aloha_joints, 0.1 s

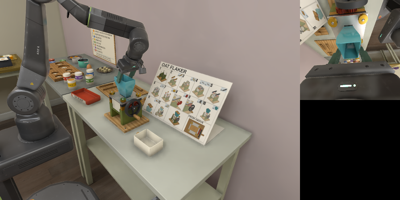R joints 27 26 80 27 88 59, 453 -151 1093, 0 50 -86, -100 0 1, 57. Torso joints 477. Base. Camera -20 -872 1431, 59 66 -47, 76 -65 2
[0.465, 0.460, 1.400, 0.464, 1.544, 1.032, 0.52, 0.477, 0.000, 0.000, 0.000]

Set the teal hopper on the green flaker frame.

[0.465, 0.465, 1.406, 0.464, 1.533, 1.027, 0.48, 0.477, 0.000, 0.000, 0.000]
